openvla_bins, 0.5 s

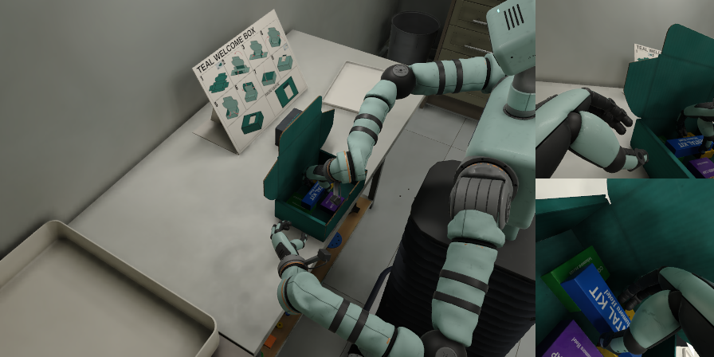R 139 25 1289, 16 48 86, -82 -42 38, 41, tips 13 12 105, 18 66 106, 3 66 105. L 66 125 1102, 43 -26 87, 82 52 -24, 31, tips 13 -17 105, 17 -61 105, 3 -61 105. Base. Camera 1860, 0 -68 -73

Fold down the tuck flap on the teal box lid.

129 116 114 128 128 128 135 128 128 128 128 128 128 128 128 128 128 128 128 128 128 128 98 128 128 128 128 128 128 128 128 128 128 128 128
